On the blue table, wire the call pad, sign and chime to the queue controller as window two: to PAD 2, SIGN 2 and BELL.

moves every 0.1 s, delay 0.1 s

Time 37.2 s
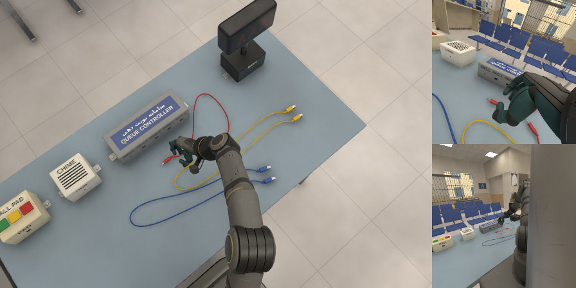C570 R472771332464589472438499578009t514523590i515555591m505536562e518691260

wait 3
R495511506
R490523512
R486534517
R485537518
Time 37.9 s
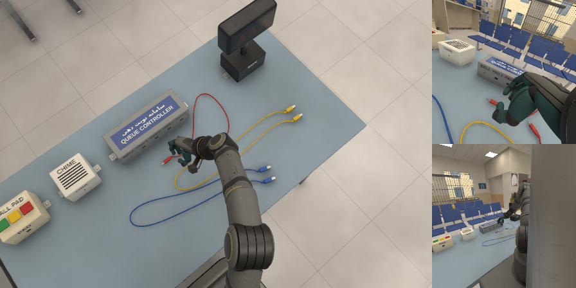C570 R469776334464589472437500578009t514523590i515555591m505536562e517696264

R487536517
R488532515
R490526513
R491520510
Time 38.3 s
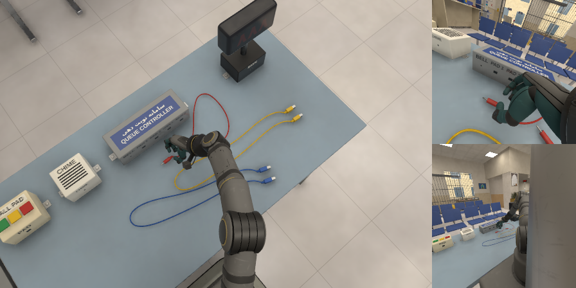C570 R465787340464589472437500578009t514523590i515555591m505536562e515705270

R495512506500501500500
R497505503
hold
hold
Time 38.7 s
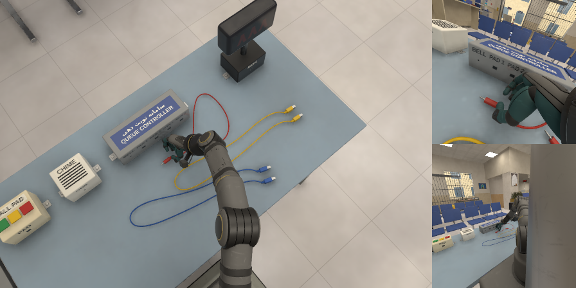C570 R463793342464589472438500578009t514523590i515555591m505536562e513711272

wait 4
R501499500
hold
hold
hold
R501508499500499500500
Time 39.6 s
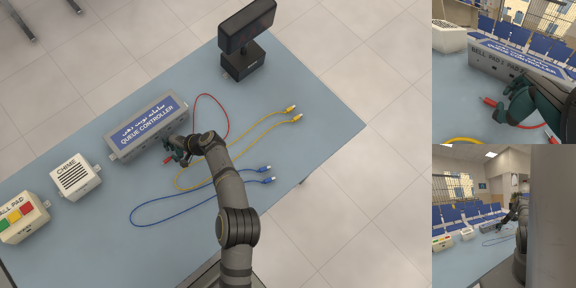C570 R463792342464589472438500578009t514523590i515555591m505536562e514711272

R501515498500498500500
R500519497
R498515498500499500500
R498509498
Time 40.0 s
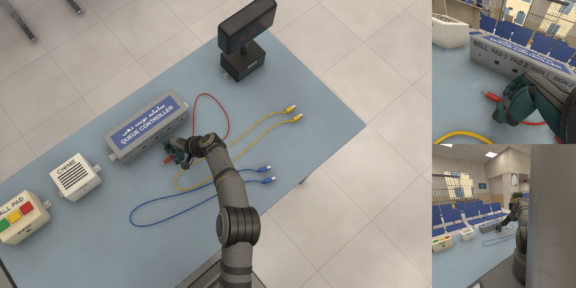C570 R463797342465589471437500577009t514523590i515555591m505536562e514713273

R499504499
hold
Rt500502501i500498501
Rt500504501i500496501
Ri500495500
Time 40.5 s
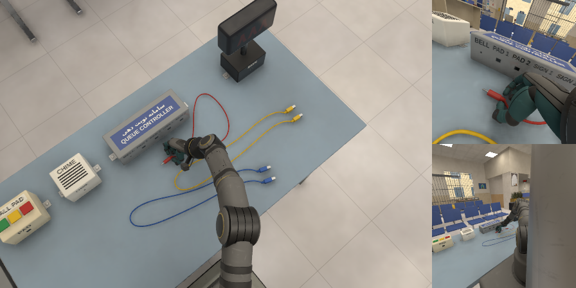C570 R463799342465589471436500577008t515524590i515554592m505536562e514714274

Rt500503500i501495500
Rt500502500i501495500
Ri501495500
Rt499502500i500495500
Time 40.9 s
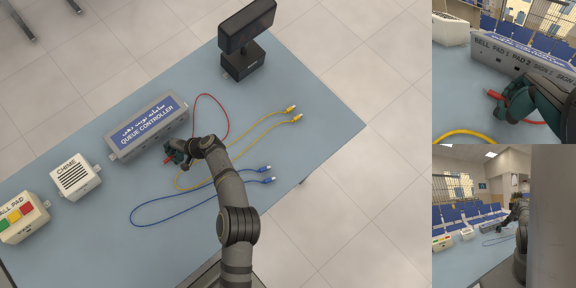C570 R463799342465589471436500577001t515528590i516547592m505536562e514714274

Rt499503500i500497500
Rt500501499i500499499
Rt500503498i501497497m500500498
Rt500505497i501495496m500500497
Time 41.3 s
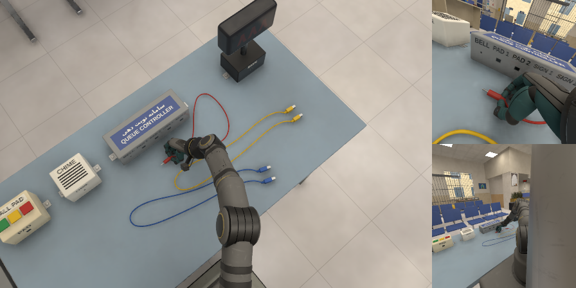C570 R463799341465589471436500577000t515528590i516546591m506536562e514714274

R500499500i501495497
R500496500t500506498i501494498m500500497
R501491501t500505498i501495498m500500497
R501486501t500503499i500497499
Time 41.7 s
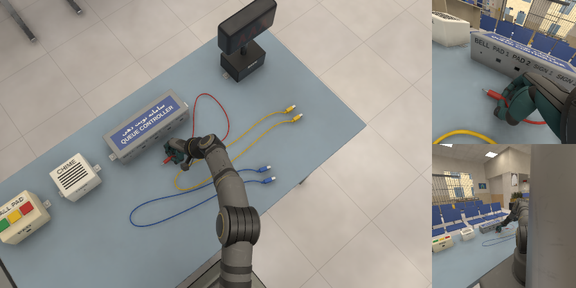C570 R463798342465589471436500577000t515528590i516545591m506536559e514714274

R502481501i500497499m500500497
R502478502
R502477502m500501499
R501480502
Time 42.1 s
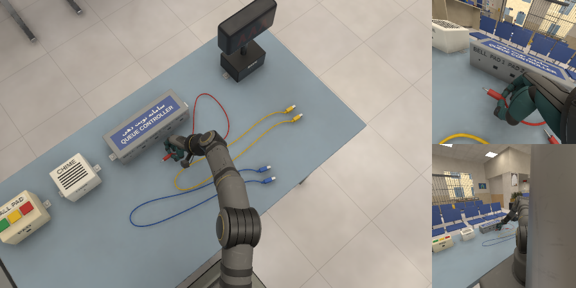C570 R464790342465589471437500577000t515528590i516545592m506537555e514709272

R501487500
hold
hold
hold
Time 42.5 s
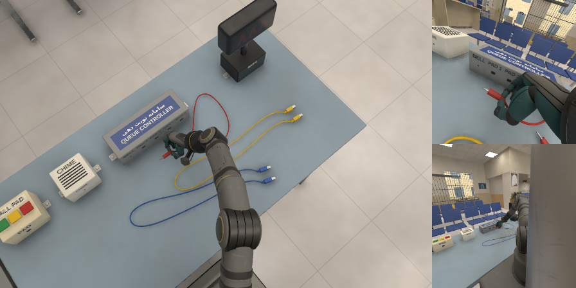C570 R464787342465589471437500577000t515528590i516545592m506537556e514708271

R496499496500508500500
R493499491500518499500
R490498485501528499500
R489498482501533498500t500504499
R488499480501537498500i501496498
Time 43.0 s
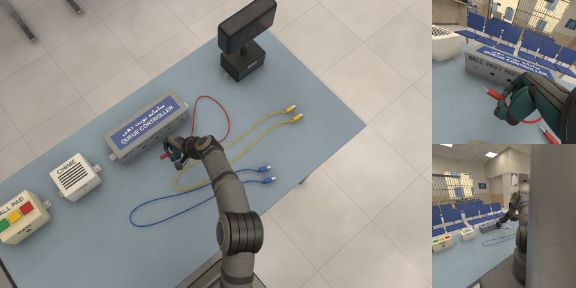C570 R461787339459589481456500590000t515528590i516545592m506537556e515698266

R486501478500539497500t501505498i501495498m500500499
R487500477499540497500t501506497i501494497m500500498
R486498477499540497500t501507497e508503501
R485497479500540497500i501494497e489501504
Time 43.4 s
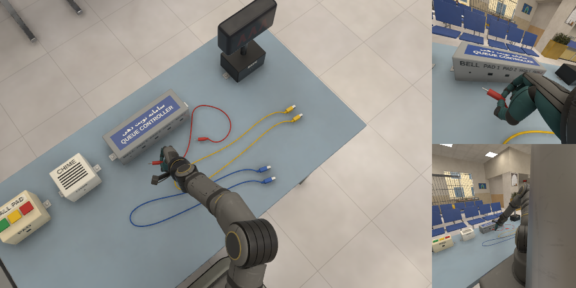C570 R456787332458591501504501600000t515528591i516544592m506537554e521695263

R484499480500540497500m500501499e474503507
R484500481500539498500t501507497
R483501483500538498500
R484502487499534498500
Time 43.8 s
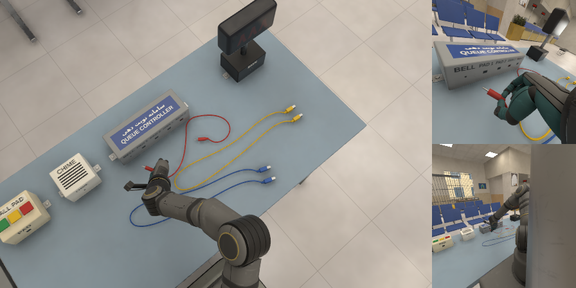C570 R452786326464592518545501589000t515529591i516544592m506538553e514696264

R484505492499529498500
R484510502499520498500
R482515511500511499500
R483513518t501506497i501495497
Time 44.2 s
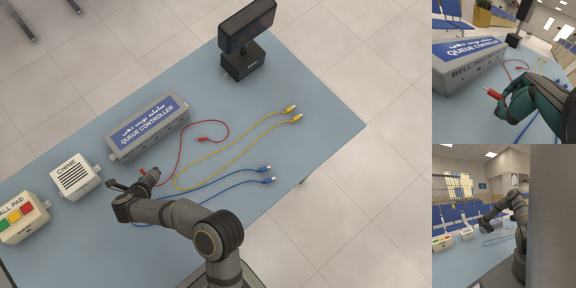C570 R446789323475592529576500565000t515529591i516544592m506538553e499704269

R485507518i501494497
R491501512t501507497
R496500505500500500500
Rt501506498i501495498
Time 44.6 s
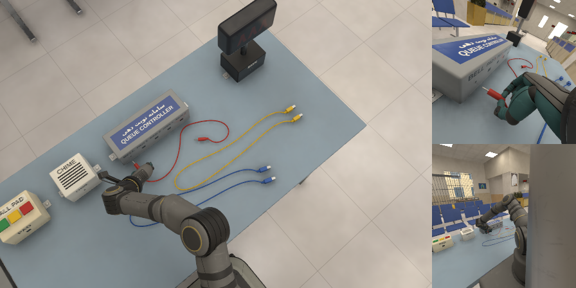C570 R441791328476593529577500564000t515529591i516544592m506538553e495708270

Rt501504498i501497498m500499500
Rm500499502
R500499501t500504498
R499498505497503498500
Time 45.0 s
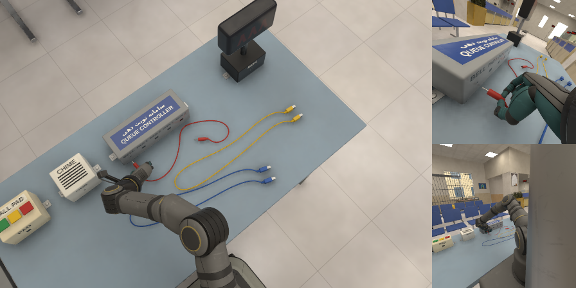C570 R441792328476593529577500564000t515529591i516545592m506537554e495709270

R498497508495505496500
R497498508495504496500
R497499506
R497499505
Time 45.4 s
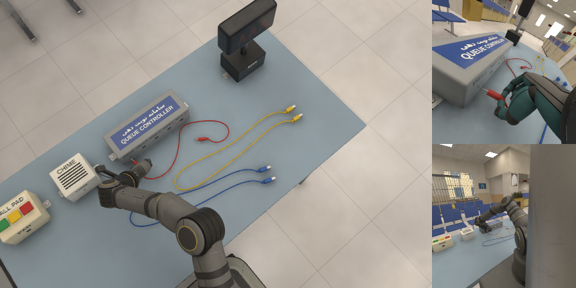C570 R440791330481595526580500560000t514529591i516545592m506537555e493711270

R497500504
R496500504
R497500504
R498499503500500500500i500496498m500500501
